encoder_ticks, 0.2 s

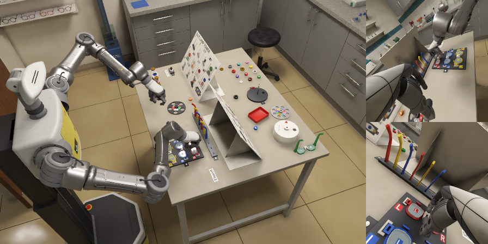R joints 56 25 -75 90 23 -74 83, 683 -2 22, 0 0 -100, 100 0 0, 4, tips 17 37 122, 18 66 123, 7 49 68, -11 46 60. L joints 57 81 -74 126 64 -36 24, 570 271 153, 0 -1 -100, -72 70 0, 15, tips 16 -29 122, 18 -72 123, 7 -47 80, -11 -44 71. Torso joints 811. Base. Camera 411 -930 1298, 16 65 -74, 95 -31 -7
2682,2331,1195,3071,2307,1204,2993,4,17,37,122,18,66,123,7,49,68,-11,46,60,2696,2972,1203,3485,2776,1633,2323,15,16,-29,122,18,-72,123,7,-47,80,-11,-44,71,811,0,0,2048

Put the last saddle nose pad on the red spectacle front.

2682,2326,1196,3068,2306,1199,2997,0,18,45,119,20,58,120,7,49,68,-11,46,60,2696,2973,1203,3485,2775,1633,2323,15,16,-29,122,17,-71,123,7,-47,80,-11,-43,71,811,0,0,2048
